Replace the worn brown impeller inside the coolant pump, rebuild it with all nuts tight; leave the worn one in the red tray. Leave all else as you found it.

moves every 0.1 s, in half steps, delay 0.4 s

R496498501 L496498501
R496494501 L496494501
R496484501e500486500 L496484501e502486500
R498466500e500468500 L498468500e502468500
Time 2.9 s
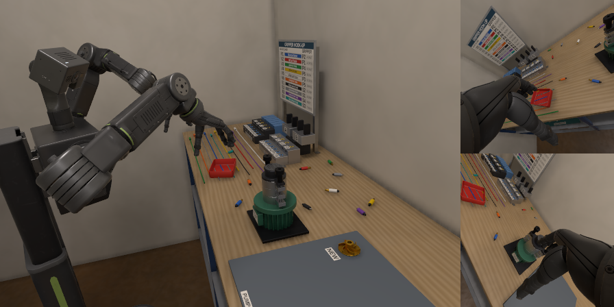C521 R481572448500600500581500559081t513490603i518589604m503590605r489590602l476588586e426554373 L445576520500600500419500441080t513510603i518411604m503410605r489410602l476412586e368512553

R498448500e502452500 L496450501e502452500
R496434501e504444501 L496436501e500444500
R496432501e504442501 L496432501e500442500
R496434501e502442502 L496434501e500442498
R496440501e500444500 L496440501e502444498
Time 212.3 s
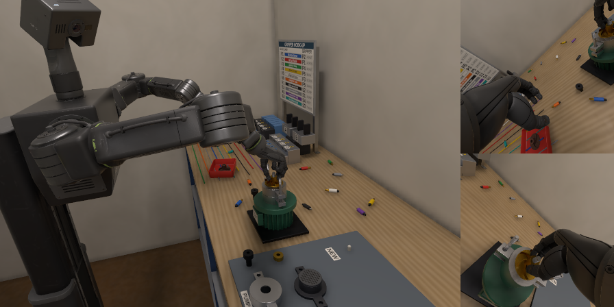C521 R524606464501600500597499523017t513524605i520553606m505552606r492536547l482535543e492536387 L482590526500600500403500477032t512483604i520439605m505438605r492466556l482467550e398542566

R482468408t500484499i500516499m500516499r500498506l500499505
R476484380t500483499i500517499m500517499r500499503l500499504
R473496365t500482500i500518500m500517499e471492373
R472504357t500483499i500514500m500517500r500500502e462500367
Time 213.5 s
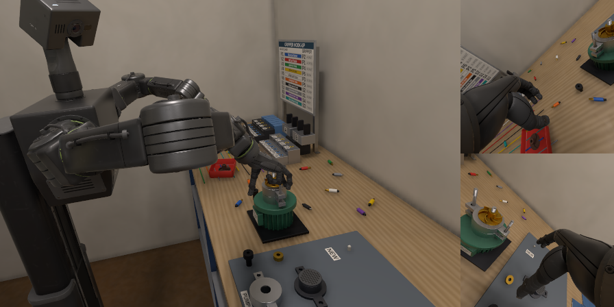C521 R516597424501600500597499523081t513490603i520589604m505590605r492534554l481533549e479531346 L482590526500600500403500477032t512483604i520439605m505438605r492466556l482467550e398542566

R481608412e439564449 Le502500502
R483616426
R486612442
R490600457
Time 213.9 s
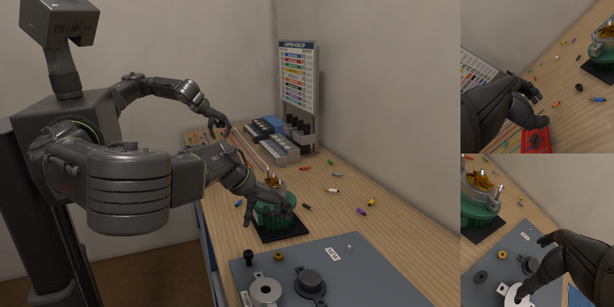C521 R512607404500600501597500523081t513490603i520589604m505590605r492534555l482533550e466540329 L482590526500600500403500477032t512483604i520439605m505438605r492466556l482467550e398542566

R493576475
R495552487
R495528497
hold
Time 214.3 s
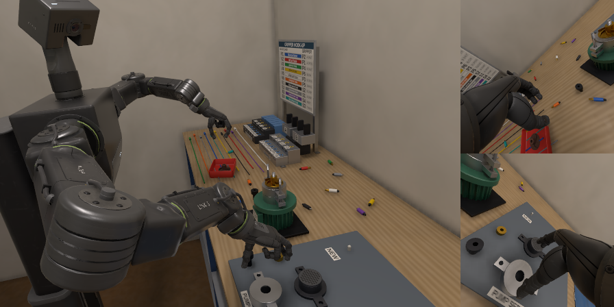C521 R509625391500600500597500523081t513490603i520589604m505590605r492534555l482533550e458550322 L482590526500600500403500477032t512483604i520439605m505438605r492466556l482467550e398542566

R498502500
hold
hold
hold
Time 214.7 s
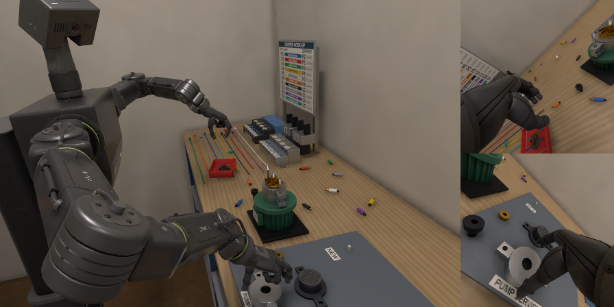C521 R509636387500600500597500523081t513490603i520589604m505590605r492534555l482533550e458553323 L482590526500600500403500477032t512483604i520439605m505438605r492466556l482467550e398542566

hold
R498498502
hold
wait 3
R498506500
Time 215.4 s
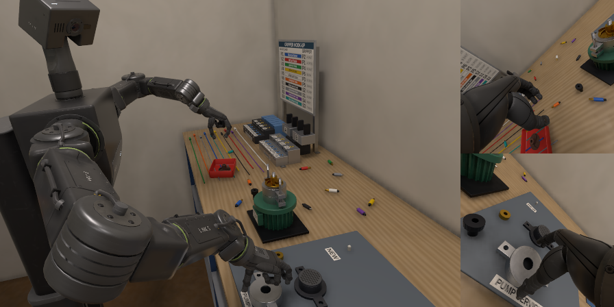C521 R509636388500600500597500523081t513490603i520589604m505590605r492534555l482533550e458553323 L482590526500600500403500477032t512483604i520439605m505438605r492466556l482467550e398542566

R498514500500498500500
R498526500
R498532500t500502501i500497501m500497500
R498530500t500508501i500492501m500492500
R498524500t500512501i500489501m500488500
R498514498t500511501i500489500m500489500
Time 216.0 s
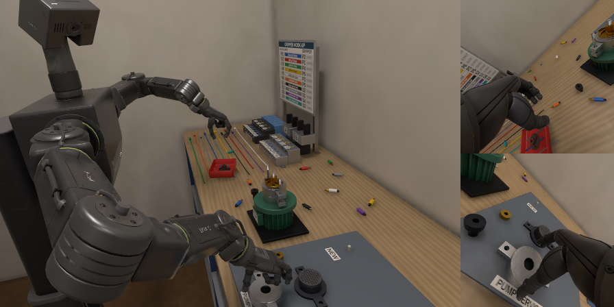C521 R509637388500600500597500523081t513490603i520589604m505590605r492534555l482533550e459554324 L482590526500600500403500477032t512483604i520439605m505438605r492466556l482467550e398542566

Rt500502502i500502500m500501500
Rt500507502i500500501m500501500r500500499l500500499
Rt500508501i500496501m500496500r500500498l500500498
Rt500510502i499492501m500494500r500500497
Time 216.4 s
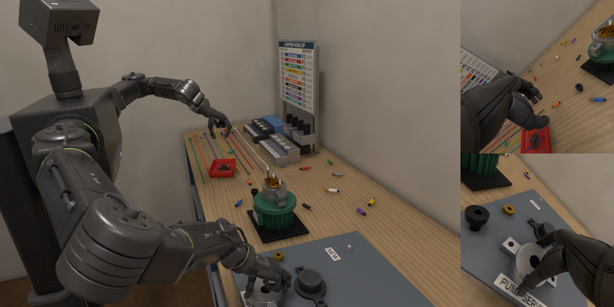C521 R509642388500600500597500524076t512493603i520581606m505582605r492534555l482533550e460556325 L482590526500600500403500477032t512483604i520439605m505438605r492466556l482467550e398542566

Rt500511502i499492501m500494500l500500498
Rt500512502i499492501m500494500r500500498l500500498
Rt500514502r500501498
R500496500t500515502i500491501m500493500
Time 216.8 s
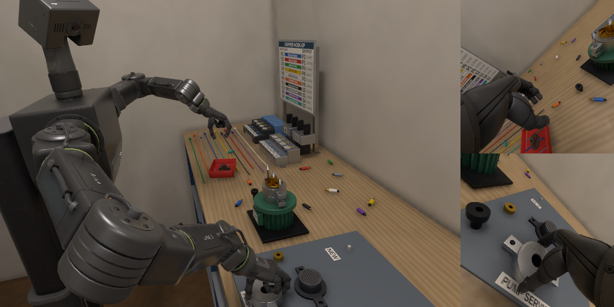C521 R509643388500600500597500524073t513496605i520581606m505581605r492534554l482533549e461556325 L482590526500600500403500477032t512483604i520439605m505438605r492466556l482467550e398542566

R500488500t500516502i500490501m500492500r500501498l500501499
R498472500t500517502
R498452500t500518501i499489500m500491499l500501499
R496426501t500519501m500490499l500500499
R498402500t500520501i499488500m500489499r500500499
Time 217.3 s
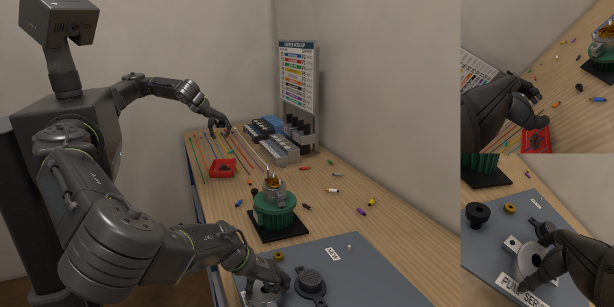C521 R509643388500600500597500524071t513496605i520580606m505580605r492535551l482533546e461556325 L482590526500600500403500477032t512483604i520439605m505438605r492466556l482467550e398542566

R498394500t501521501i499487501l500500499
R498402498t501522501i499486501m500488499r499501499
R498424500t501523501r499501499
R498446500t501525501i499485501m499487499r500501499l500500499
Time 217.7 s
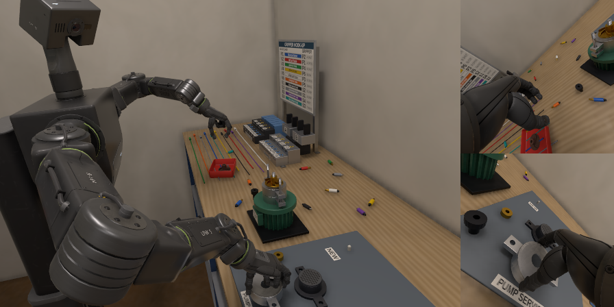C521 R509637388500600500597500523070t512498605i520580605m505580605r492535550l482534545e458554323 L482590526500600500403500477032t512483604i520439605m505438605r492466556l482467550e398542566

R498468500
hold
hold
hold
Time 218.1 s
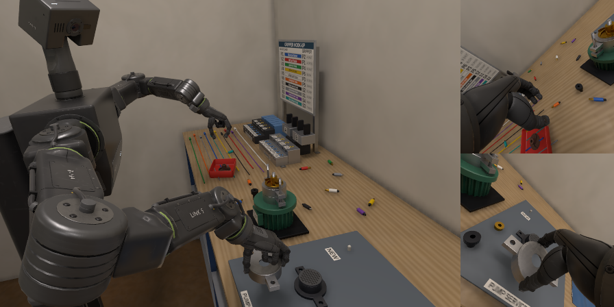C521 R509621388500600500597500523069t512498605i520580605m506580605r491536549l482535544e453550319 L482590526500600500403500477032t512483604i520439605m505438605r492466556l482467550e398542566

hold
R499488506
R500478512
R501458528
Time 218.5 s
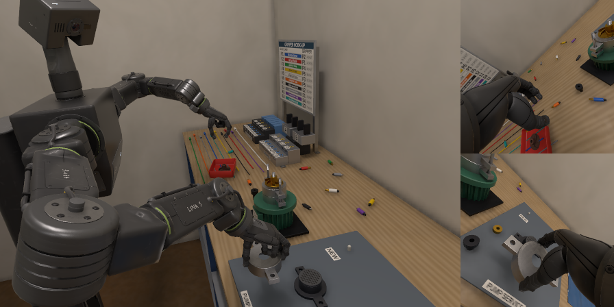C521 R509618388500600500597500524069t512498605i520580606m505580605r492536548l481534543e452549319 L482590526500600500403500477032t512483604i520439605m505438605r492466556l482467550e398542566

R505442544
R509426566
R515416585
R516418601e585462567
R518424613e592458582
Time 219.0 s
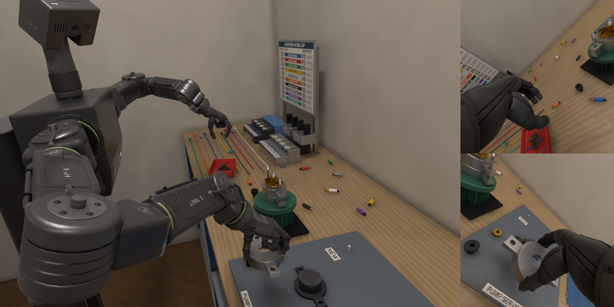C521 R509614390500600500597500523069t512498605i520580606m505580605r492536548l481534543e453549319 L482590526500600500403500477032t512483604i520439605m505438605r492466556l482467550e398542566

R520436620e592458596
R521448628e591462610
R520462633i499484500m500486499r500500499l500501499e585466620
R520472635e575456630
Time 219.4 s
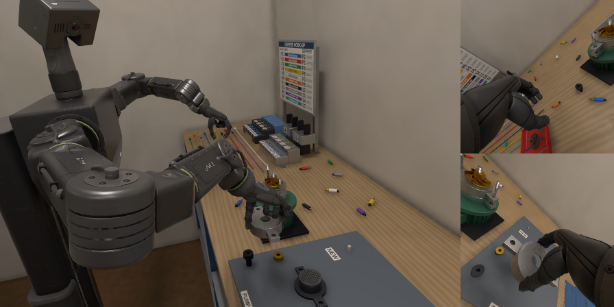C521 R513600406500600500597500523069t512498605i520580606m505580605r492536548l481534543e467543329 L482590526500600500403500477032t512483604i520439605m505438605r492466556l482467550e398543566

R520482635e564460636
R522490634502502498500e552460641
R522494634e540466641
R522496632e530476641
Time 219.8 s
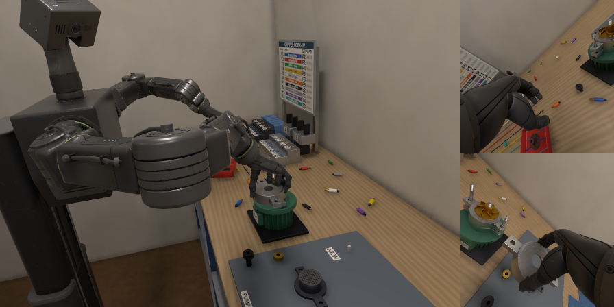C521 R517594427499600500597501523069t512498605i520579605m505579605r492536547l481535543e481537348 L482590526500600500403500477032t512483604i520439605m505438605r492466556l482467550e398543566

R519498619
R516502601
R512508569
R506510542
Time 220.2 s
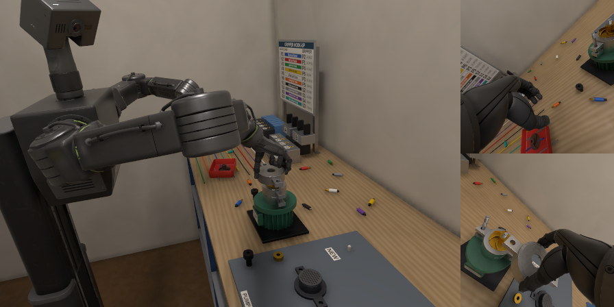C521 R522593450499600499597501523069t512497605i520579605m505579606r492536547l481535542e489531371 L482590526500600500403500477032t512483604i520439605m505438605r492466556l482467550e398543566

R503508518t500525501i499484501m500487499
hold
hold
hold
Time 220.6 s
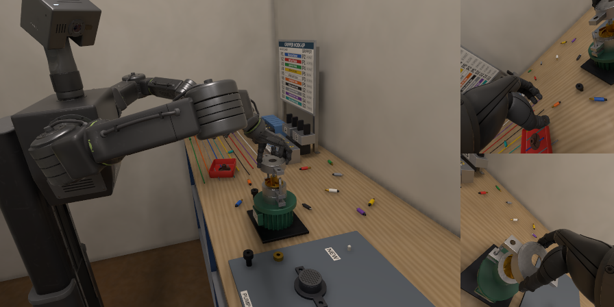C521 R524594463500600499597500523069t513497605i520579605m505579606r492536547l481535542e491531383 L482590526500600500403500477032t512483604i520439605m505438605r492466556l482467550e398543566

hold
hold
hold
R497496494
hold
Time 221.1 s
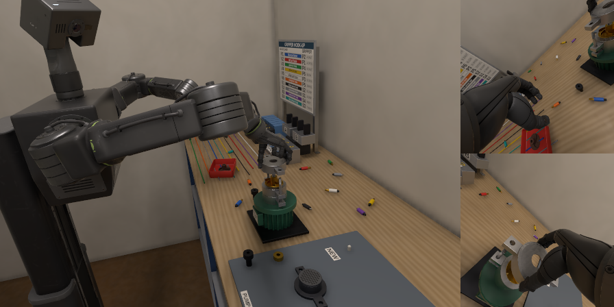C521 R525595465500600500597500523069t512497605i520579606m505579606r492536547l481535542e491532386 L482590526500600500403500477032t512483604i520439605m505438605r492466556l482467550e398543566

hold
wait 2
R497498496
R497502496
R497508496500498500500t501524501
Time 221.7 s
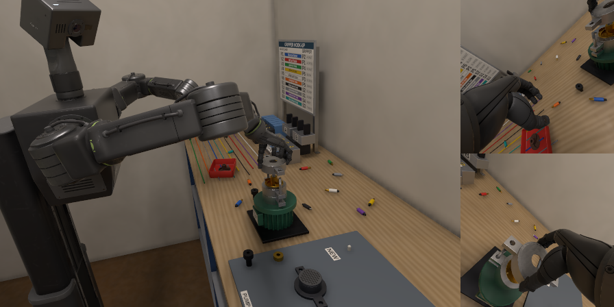C521 R524595465500600500597500523069t512497605i520579606m505579606r492536547l481535542e491532385 L482590526500600500403500477032t512483604i520439605m505438605r492466556l482467550e398543566

R498510498
R498514498
R498516498
R497516496
R497512496
R497506496
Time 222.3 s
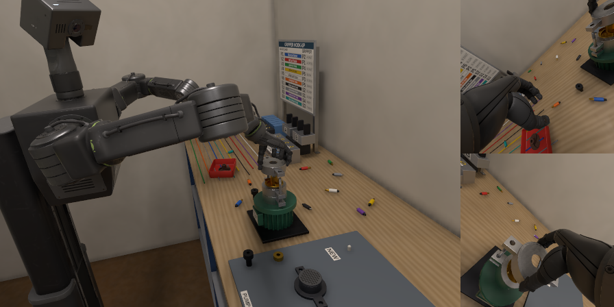C521 R524597465500600500597500523069t512497605i520579606m505579606r492536547l481535542e491533385 L482590526500600500403500477032t512483604i520439605m505438605r492466556l482467550e398543566

hold
hold
hold
R497506496
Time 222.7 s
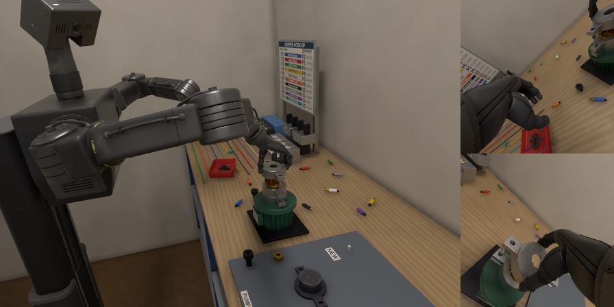C521 R524600465500600500597500523069t512497605i520579606m505579606r492536547l481535542e492535386 L482590526500600500403500477032t512483604i520439605m505438605r492466556l482467550e398543566

R497516496
R497530496e502512508
R498536498
R498532498
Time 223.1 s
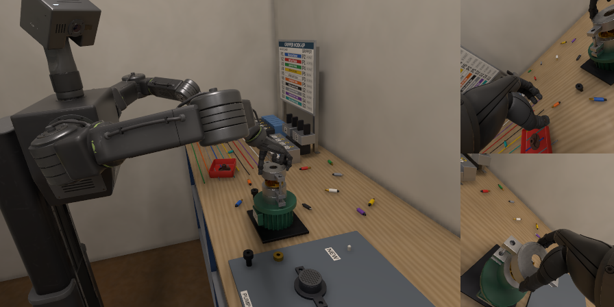C521 R524600465500600500597500523069t512497605i520579606m505579606r492536547l481535542e492536386 L482590526500600500403500477032t512483604i520439605m505438605r492466556l482467550e398543566

R498524498
hold
hold
R497498496
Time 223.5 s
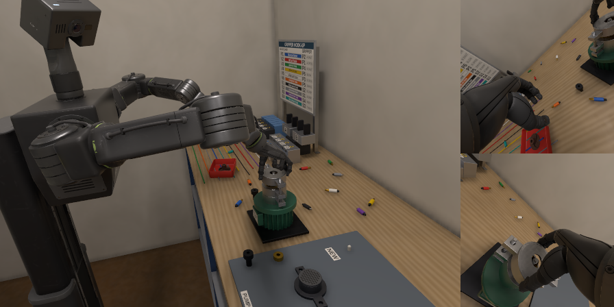C521 R524606465500600500597500523069t512497605i520579606m505579606r492536547l481535542e492537387 L482590526500600500403500477032t512483604i520439605m505438605r492466556l482467550e398543566

hold
hold
Rt501512501i499492501m500493500
R497492496t500499500i500499500m500499500
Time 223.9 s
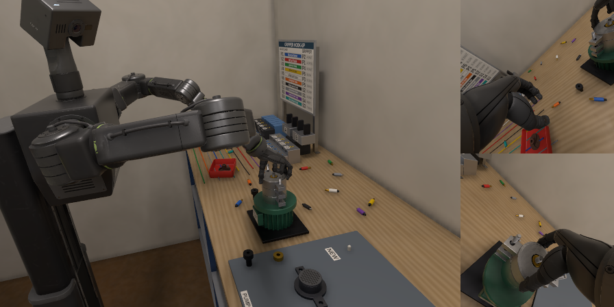C521 R524608465500600500597500523069t512497605i520579606m505579606r492536547l481535542e492539387 L482590526500600500403500477032t512483604i520439605m505438605r492466556l482467550e398543566

R497484496i500501500m500501500
R497470496t500499500i500502500m500502500
R497450496t500499500i500502500m500502500
R498434492i500502500m500503500
R497432472500492500500t500496499i500506499m500508500r500498502l500499503e493460463
R495442446500480500500t500503500i500499500m500498500r500498508l501497508
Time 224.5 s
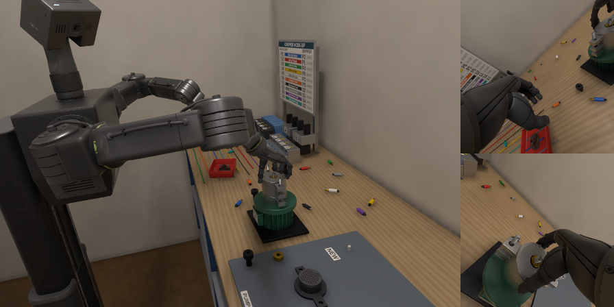C521 R524607465500600500597500523074t512495605i520581606m505580606r492536547l481535542e492539387 L482590526500600500403500477032t512483604i520439605m505438605r492466556l482467550e398543566

R492462410500468500500t500509500i500490500m500489499r500498508
R489482382500458502500t500513500i500488500m500489499
R487504364500452502500t500511500i500490500m500490500e462506347
R487524360500448502500t500511500i500489500m500489500e450514349
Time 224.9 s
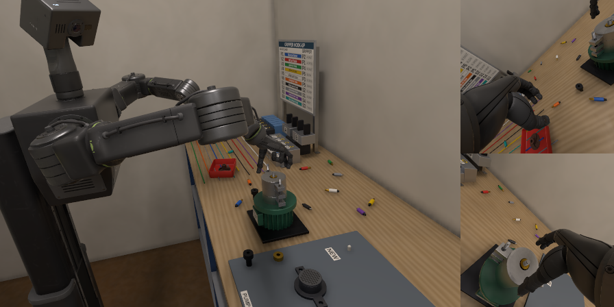C521 R524597463501600500597500525081t512492604i520585605m505586606r492535548l481535544e492534384 L482590526500600500403500477032t512483604i520439605m505438605r492466556l482467550e398543566

R487550372500448500500t500503500i500498500m500498500e450532369
R488576388500448500500t501512499i500495499m500495499r500500499l500501498e452544391
R490602408500448500500t500503500i500497500m500496500r499500500l500501500e465552425
R492620428500448500500t500501500i500499500m500499500e476550452
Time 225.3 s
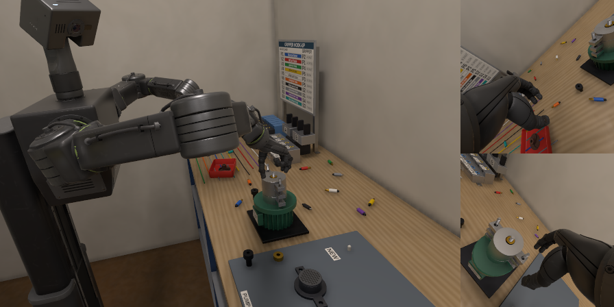C521 R523595445500600500588500547053t512506605i520572606m505572605r492534555l482532550e488532364 L482590526500600500403500477032t512483604i520439605m505438605r492466556l482467550e398543566

R493630446500448500500t501510498i500493499m500494499r500500499l500500499e492546481
R494634460500450500500t500501500i500499500m500499500r501500500l500499500e504552501
R497624472500454500500t500507499i500496500m500496500e511558514
R496610480500460500500t499495501i500502501m500501501r500500501
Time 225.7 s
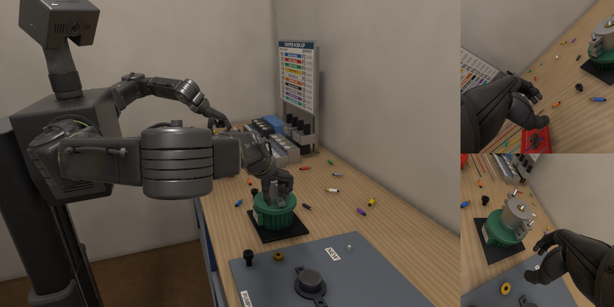C521 R521610426500600500568500573040t513514605i520566605m505566605r491534555l482533550e479540343 L482590526500600500403500477032t512483604i520439605m505438605r492466556l482467550e398542566

R498584488500468498500i500502500
R498558492500478498500
R497530496t500498500m500501500
R498512498
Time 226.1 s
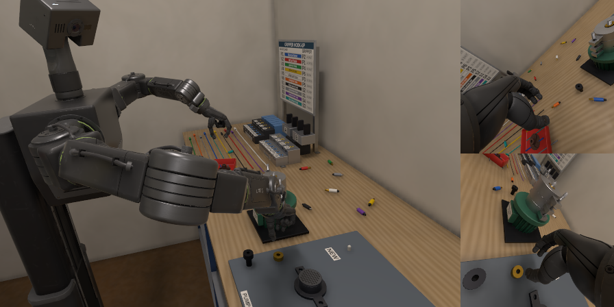C521 R520629421499600500548500588031t513519604i520562605m505563605r492534555l482532550e479546343 L482590526500600500403500477032t512483604i520439605m505438605r492466556l482467550e398543566

hold
hold
hold
hold
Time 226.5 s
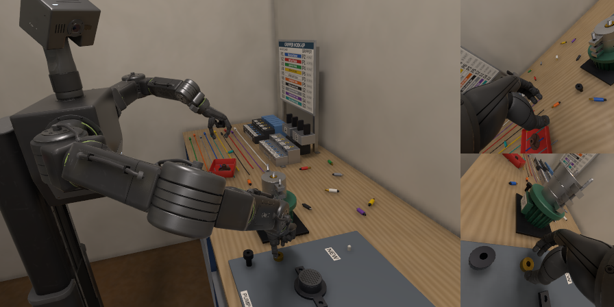C521 R520638420500600500537500593038t512514605i520565605m505564605r492534555l482532550e480553345 L482590526500600500403500477032t512483604i520439605m505438605r492466556l482467550e398543566

hold
R496500501
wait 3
R498504500
R498510500
R498520498
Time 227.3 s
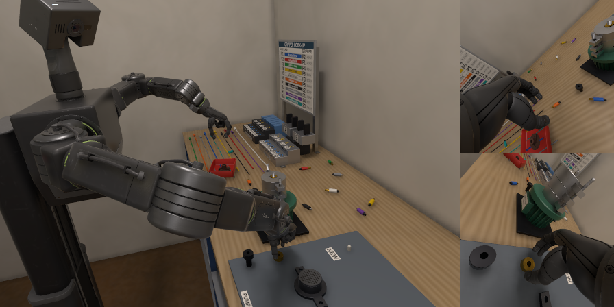C521 R520639420500600500537500593038t512514604i520565605m505565605r492534555l482532550e480553345 L482590526500600500403500477032t512483604i520439605m505438605r492466556l482467550e398543566

R500526498t500503500i500498500m500497500
R500526498t500509500i500492500m500492500
R498522498t500512500i500488500m500488500
R498512498t500502500i500499500m500499500
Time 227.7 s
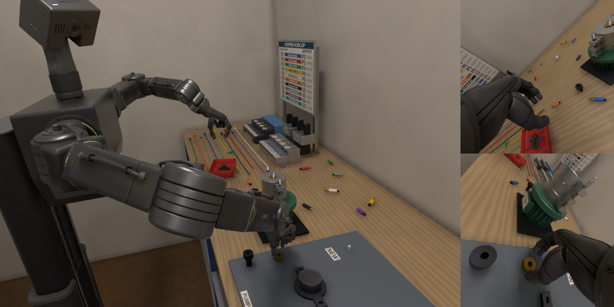C521 R520640420500600500537500593038t512514604i520565605m505565605r492534555l482532550e481553346 L482590526500600500403500477032t512483604i520439605m505438605r492466556l482467550e398543566

Rt501506498i500499499m500499498r500500499l501501499
Rt501513496i499497498m500496497r500500497l501500498
Rt502516495i499493498m500493497l501500498
Rm500492498l501500498
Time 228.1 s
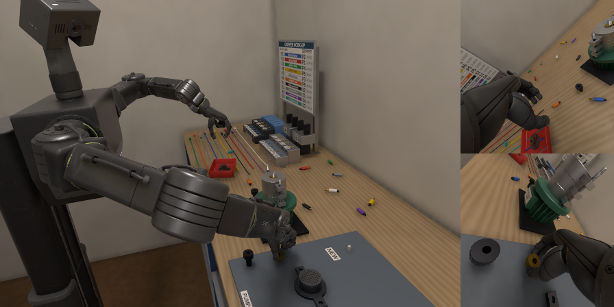C521 R520644420500600500537500593023t512521605i520556605m505557606r492534555l482532550e481556347 L482590526500600500403500477032t512483604i520439605m505438605r492466556l482467550e398543566

Rt501514496i499493499m499491498r500500498l501500498
Rt500509498i499495499m500494498r500500498l500500498
Rm500494498r500500498l500500498
R498494500r500500498l500500498
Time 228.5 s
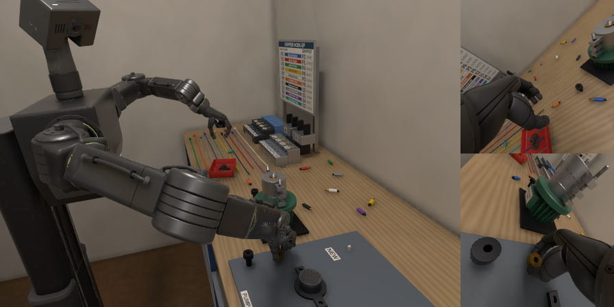C521 R520644420500600500537500593021t513524604i520557604m505558604r492533553l483533548e481556347 L482590526500600500403500477032t512483604i520439605m505438605r492466556l482467550e398543566

R498486500i500496499r500500498
R498468498500498500500
R498448500500494500500e496474489
R498422502500482500500e493470483
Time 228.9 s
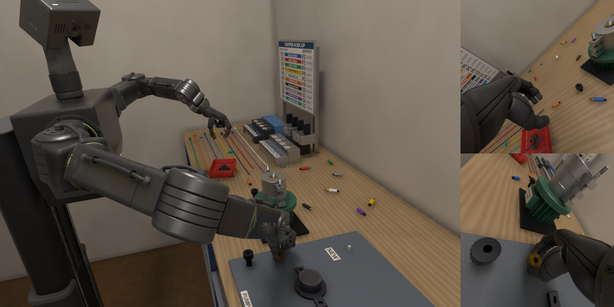C521 R520644420500600500537500593022t513523604i519557605m505557605r492533550l483533545e481556347 L482590526500600500403500477032t512483604i520439605m505438605r492466556l482467550e398543566

R498398509500470500500t500511497r500501499l500501499e490472482
R499380516500460500500t500513496i499495499m500493498e493474487
R498372523502454500500t501515496i499494499e499470496
R498370533502450500500m499492497r499501499l500501499
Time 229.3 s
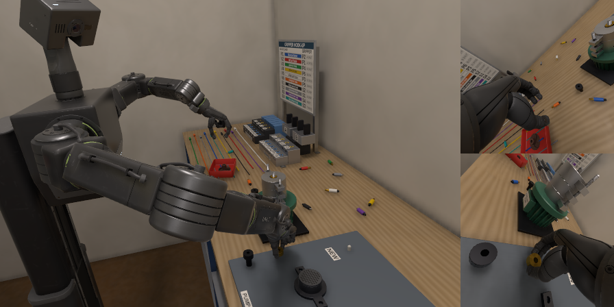C521 R520637420500600500534500594022t513523604i520557605m505557605r492533549l482533544e480553345 L482590526500600500403500477032t512483604i520439605m505438605r492466556l482467550e398543566

R500372543500450502500t501516495i499492498m499490497
R502378561500450502500
R505390576500450500500
R505412597500450500500r500501499l500501500e546478597
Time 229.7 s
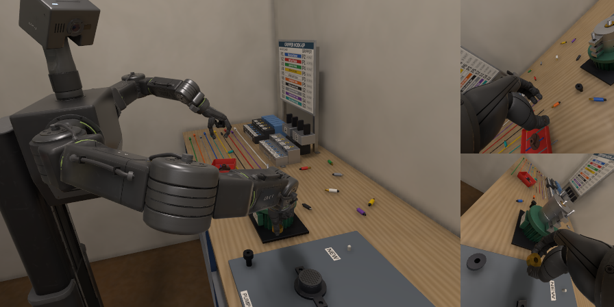C521 R521618423501600500511500599021t512524604i520557605m505558605r492534548l482534543e479548343 L482590526500600500403500477032t512483604i520439605m505438605r492466556l482467550e398542566

R506432611500450500500e548484619
R506456623500450500500e546492640
R505476627500452500500
R505494617502458500500
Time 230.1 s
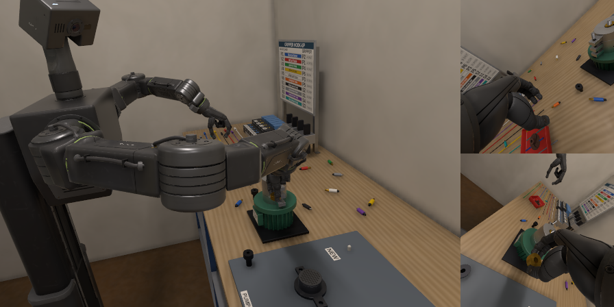C521 R522600434500600500483500599021t512524604i520556605m505557605r491535547l482535543e485544353 L482590526500600500403500477032t512483604i520439605m505438605r492466556l482467550e398542566

R502502602502464500500
R500510571502472500500
R499512545502482498500
R500510520502490498500
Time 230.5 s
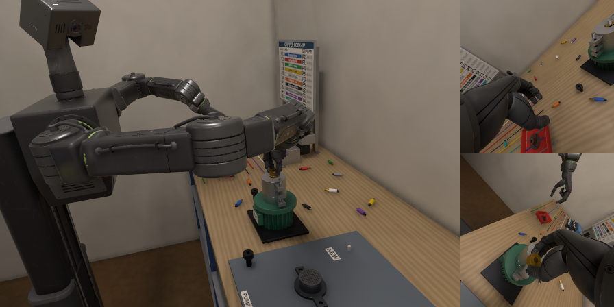C521 R523595452500600499459500591021t512524604i520556605m505557605r491536547l482535543e491543370 L482590526500600500403500477032t512483604i520439605m505438605r492466556l482467550e398543566

hold
hold
hold
hold
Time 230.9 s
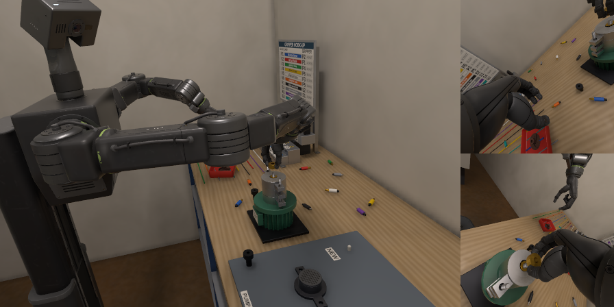C521 R524596464499600500446500584021t512524604i520556605m505557605r491536547l482535543e493546388 L482590526500600500403500477032t512483604i520439605m505438605r492466556l482467550e398543566

hold
hold
hold
R499498494
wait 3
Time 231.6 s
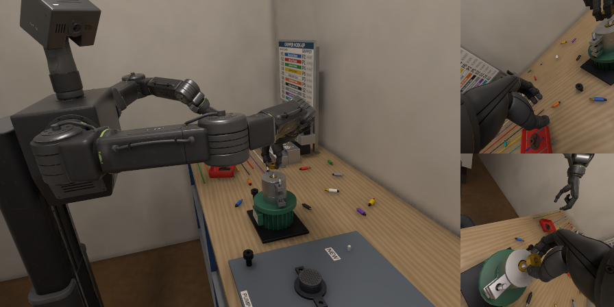C521 R524597465500600500445500583021t512524604i520556605m505557605r491536547l482535543e493547390 L482590526500600500403500477032t512483604i520439605m505438605r492466556l482467550e397543566

R497502496
R497508496
R497514496
R497516496
R497518496
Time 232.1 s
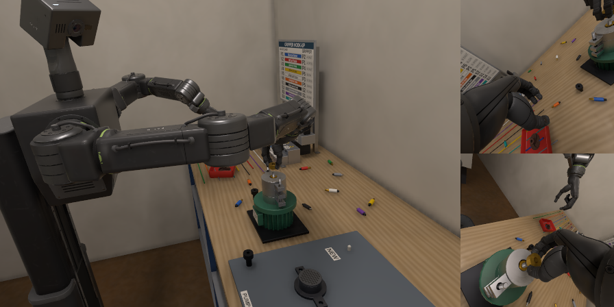C521 R524597465500600500445500583021t512524604i520556605m505557605r491536547l482535543e493547389 L482590526500600500403500477032t512483604i520439605m505438605r492466556l482467550e397543566

R497516496
R497512496
hold
hold
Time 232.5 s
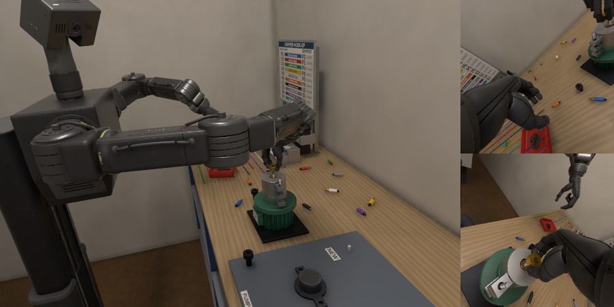C521 R524599465500600500445500583021t512524604i520556605m505557605r491536547l482535543e493548389 L482590526500600500403500477032t512483604i520439605m505438605r492466556l482467550e397543566

hold
R498502498
R498506498500508500500e500496498
R498506498498546500500e501484463
